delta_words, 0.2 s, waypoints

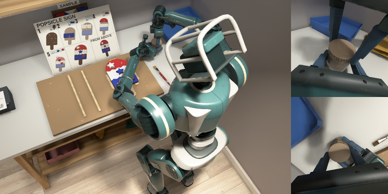R 112 1081 1170, 0 100 0, 13 0 -99, 63. L 113 1123 1170, 58 39 71, 78 0 -63, 65. Base. Camera 1158, 3 82 57, 100 -4 0

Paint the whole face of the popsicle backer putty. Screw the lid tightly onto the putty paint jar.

R right 1 down 3 away 5 tipaway 1 cw 4 close 10 L left 1 away 2 ccw 3 close 9 B500500500
